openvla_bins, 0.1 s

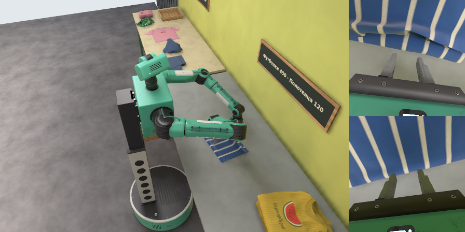R 294 184 1888, 6 74 67, 32 62 -71, 46. L 475 111 1947, 7 73 68, -43 -59 68, 43. Base. Camera 2297, -6 -73 -68

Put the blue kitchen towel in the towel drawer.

126 128 130 128 126 126 107 129 130 129 128 131 130 99 128 128 128
